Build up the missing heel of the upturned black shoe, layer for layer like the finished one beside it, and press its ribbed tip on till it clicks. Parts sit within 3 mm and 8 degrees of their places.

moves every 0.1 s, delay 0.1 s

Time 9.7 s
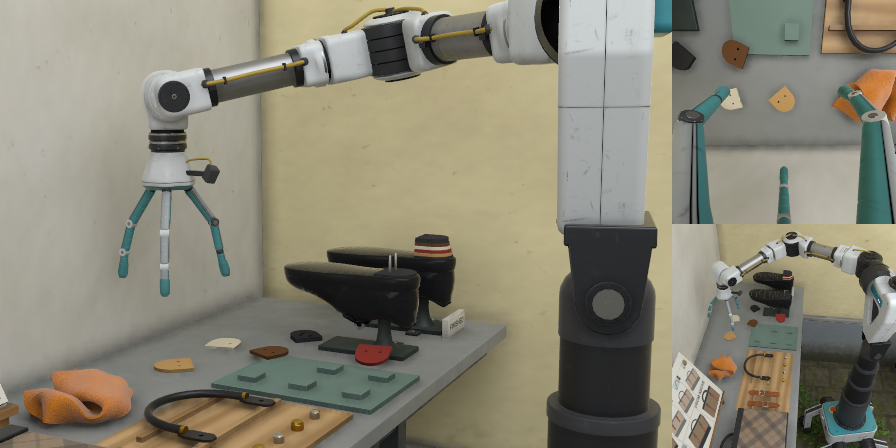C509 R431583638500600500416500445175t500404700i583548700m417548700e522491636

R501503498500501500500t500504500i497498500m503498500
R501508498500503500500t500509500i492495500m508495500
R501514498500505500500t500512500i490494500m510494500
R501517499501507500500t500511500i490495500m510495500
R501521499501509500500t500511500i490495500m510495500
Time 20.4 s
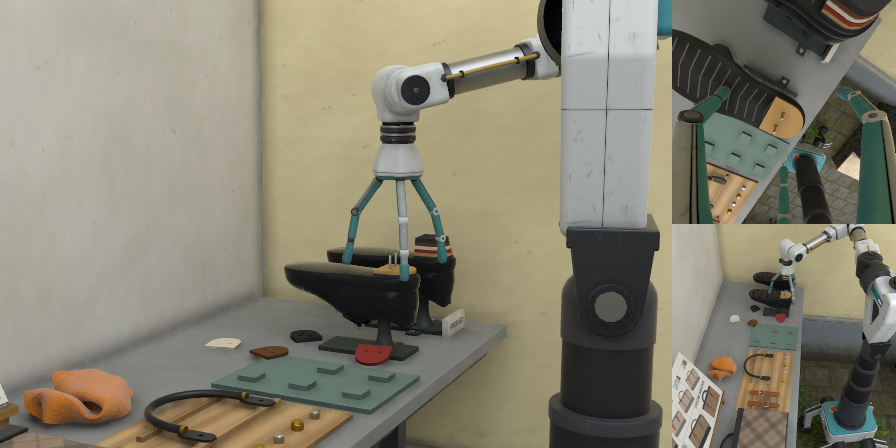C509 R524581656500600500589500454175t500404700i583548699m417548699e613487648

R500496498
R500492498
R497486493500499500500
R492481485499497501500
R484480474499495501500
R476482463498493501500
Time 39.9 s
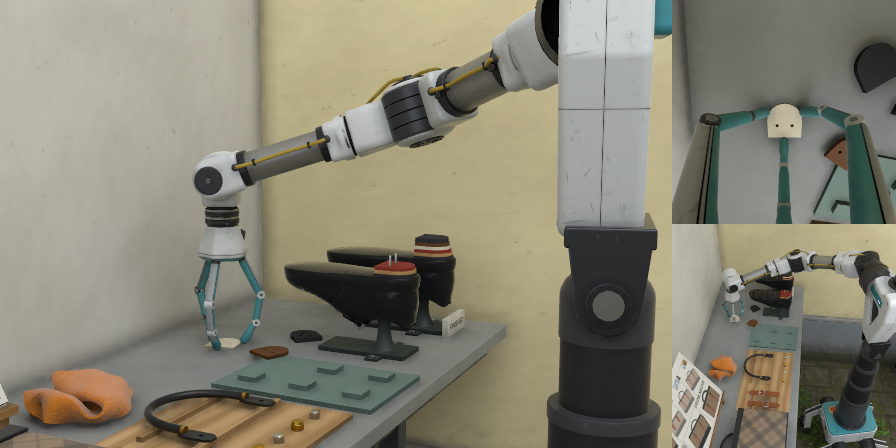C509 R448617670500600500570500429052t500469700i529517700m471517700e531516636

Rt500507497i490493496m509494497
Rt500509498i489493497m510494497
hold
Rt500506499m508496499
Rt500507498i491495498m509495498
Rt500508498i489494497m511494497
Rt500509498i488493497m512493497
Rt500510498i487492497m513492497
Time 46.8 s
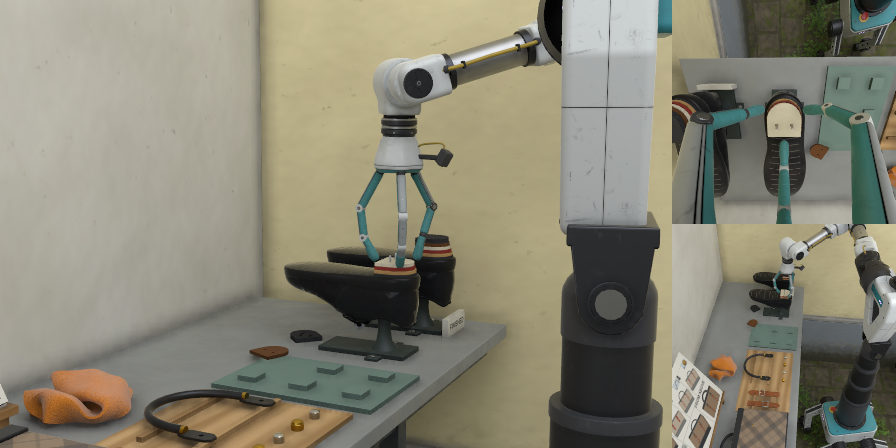C509 R523578656499600501416500446069t500459699i535520699m464521700e612479647

R500497499i499499500m501499500
R500493498500499500500
R498487497500498500500
R489481491500492500500
R477478485500486500500
R462486478500479500500
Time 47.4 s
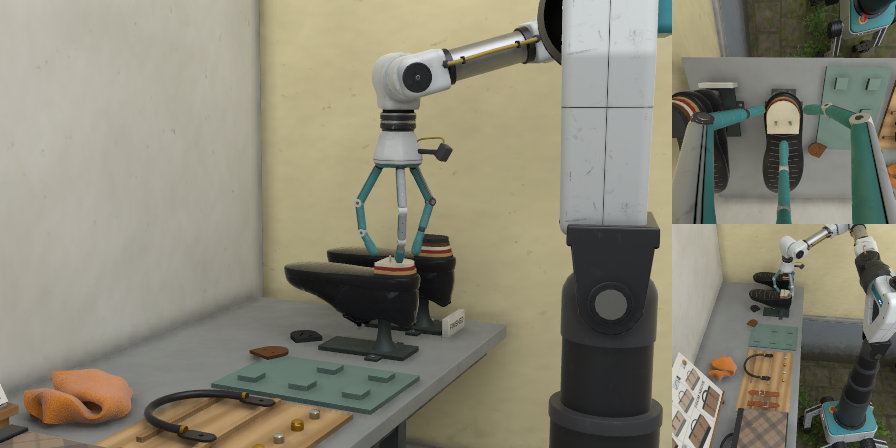C509 R523576655499600501417500445067t500460699i535520699m465520700e612479648

R450498474500474500500
R444511474500470500500
R442519476500467500500
R444527480501465500500
R446532485501465500500
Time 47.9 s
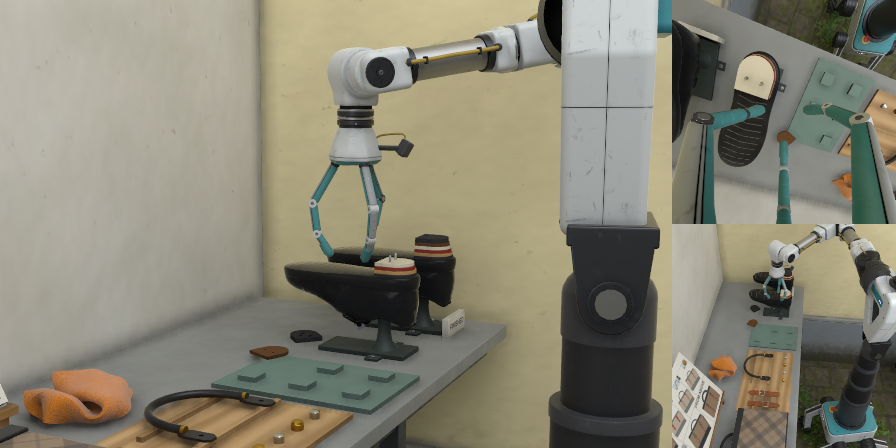C509 R503575646499600500444500417067t500460699i534520699m465520700e594488653

R449538492501465500500
R453543499500466500500
R458546508500468501500
R466548515501471501500e463523493
R475542519501476501500e472516494
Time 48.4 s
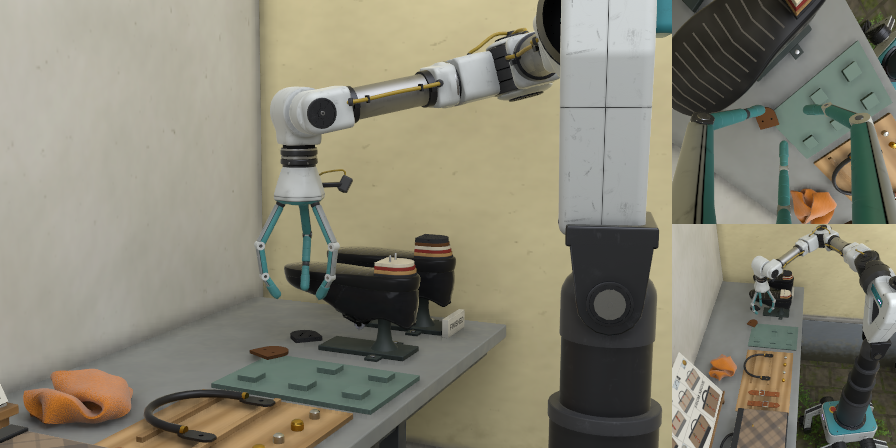C509 R481592644500600499490499400067t500460699i534520699m465520700e571500653

R484534519501482501500e480513495
R492520513501489501500
hold
R500501501
hold
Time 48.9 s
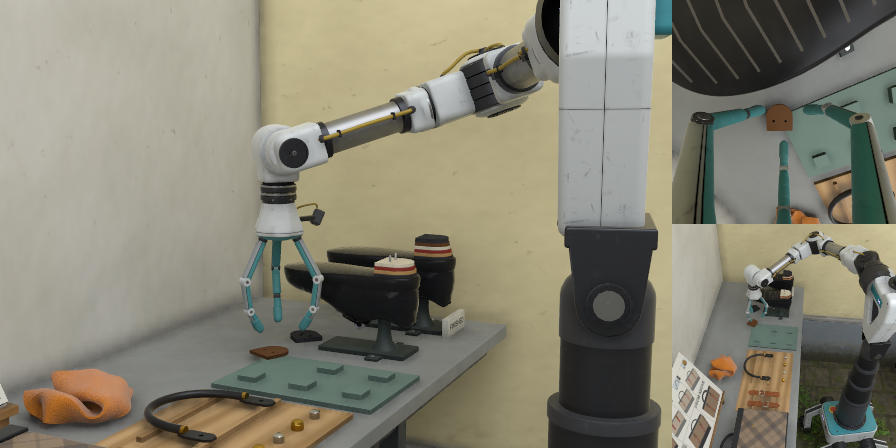C509 R474605651500600500515500401067t500460699i534520699m465520700e563505651

hold
hold
hold
R495507498
R491515497
R489522497
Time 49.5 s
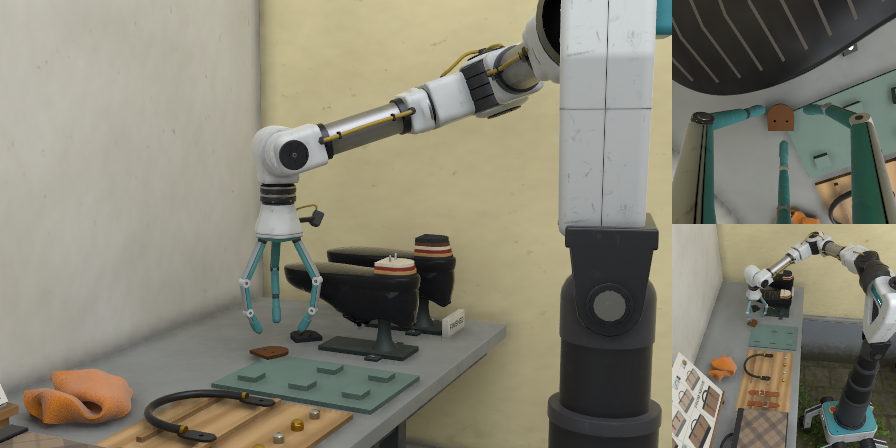C509 R473606651499600500515500401067t500460699i534520699m465520700e562505651

R492522498
R496519498
R499514499
R500508498
hold
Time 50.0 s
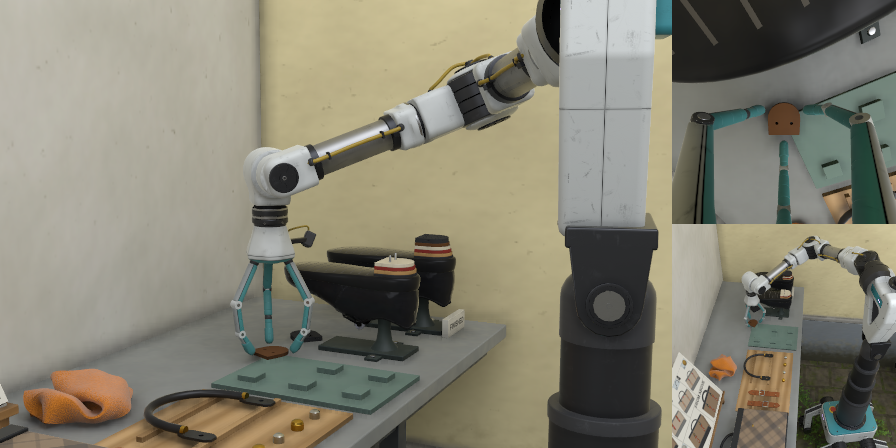C509 R470615650500600500515500401067t500460699i534520699m465520700e558510649

R501500499
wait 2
Rt500505500i495497500m505497500
Rt500511500i490495500m510495500
Rt500512500i490494500m511494500
Rt500512500i490494500m511494500
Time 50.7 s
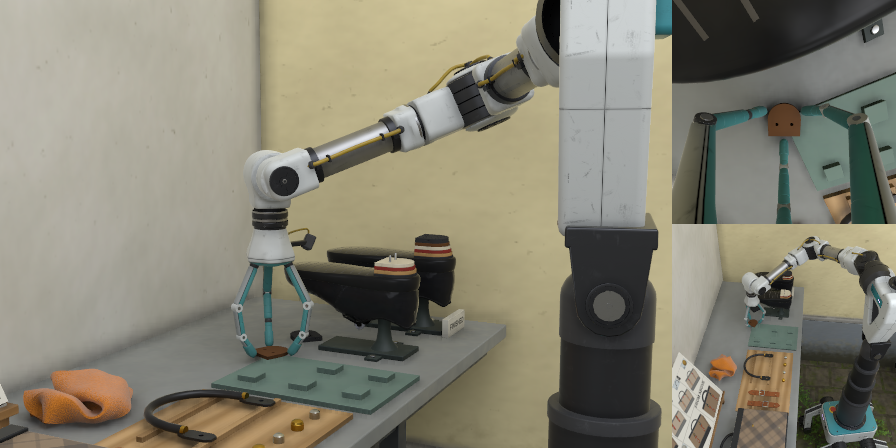C509 R470616650500600500515500401056t500466699i529517699m470517700e557511648

Rt500503499i496497499m504497499
Rt500506498i491494497m509494497
hold
Ri492497498m508497498
Ri493497498
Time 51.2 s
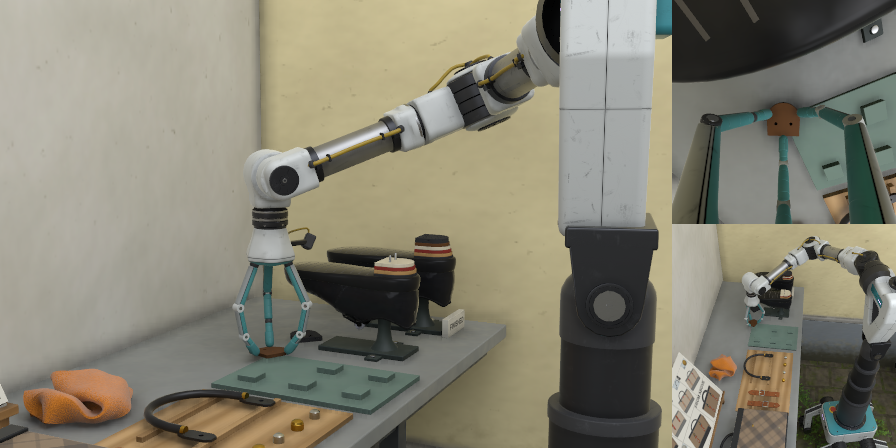C509 R470615650499600500515500401045t500472699i526514699m474514699e558510648

Rt500506499i491495499m510495498
Rt500507499i490494498m509495498
Rt500508498i489493497m511494497
R501499499t500509498i487493497m512493497
R501492499500502500500t500511497i486492496m514492496
R501481499500504500500t500512497i484491495m515491495
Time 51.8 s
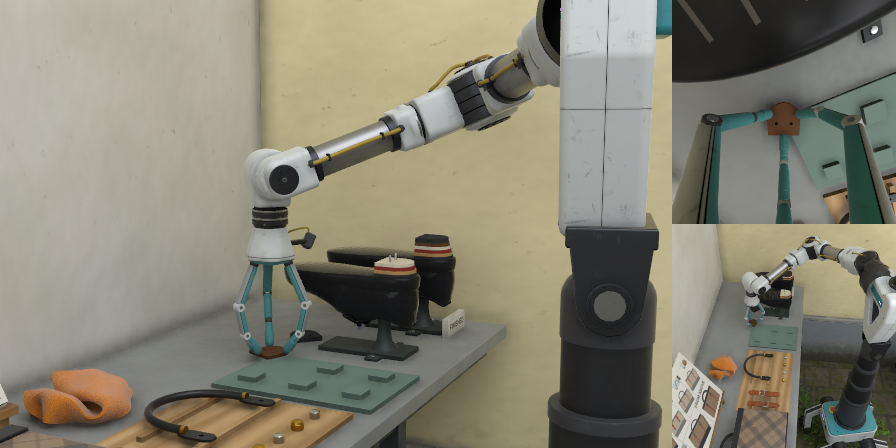C509 R470615650500600500515500401041t500473699i524514699m477513699e558510648

R503462498500510500500t500513497i483490495m517490495
R506447497500516500500t500514496i482489494m518489494
R513437497500523500500t500515496i480488494m519489494
R520434497500527500500
R529434499500530500500
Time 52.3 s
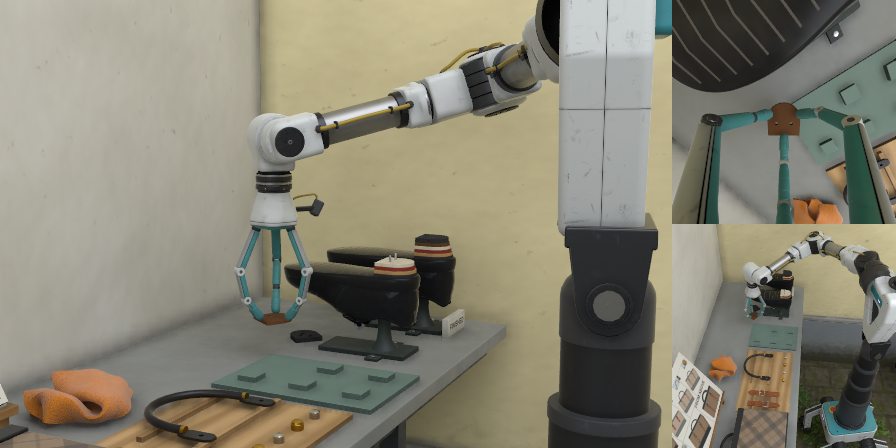C509 R472600650499600500499500400041t500473699i524514699m477514699e562505651

R538438499500532500500
R547446501500533500500
R555455502500533500500
R561465505500533500500
R566474507500532500500
